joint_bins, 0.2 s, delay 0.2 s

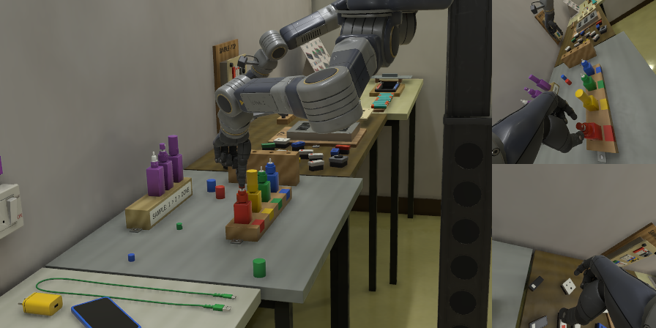R joints 63 99 -111 95 58 -53 78, 539 -371 171, 0 0 -100, 88 -48 0, 47, tips 15 4 124, 15 89 125, 6 43 74, -10 40 66, -22 39 60. L joints 82 76 -105 115 92 -51 -36, 371 199 135, 0 0 -100, -44 90 0, 13, tips 15 -27 125, 15 -67 125, 6 -44 74, -10 -40 66, -21 -39 60. Torso joints 599. Base. Camera -116 1641 576, 30 -92 -26, -95 -30 -4

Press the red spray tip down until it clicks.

128 128 128 128 128 128 128 124 128 128 128 128 128 128 128 128 128 128 128 128 128 128 128 128 128 128 128 128 128 128 22 128 124 128 128 132 128 128 128 128 128 128 128 128 128 128 128 128 128 128
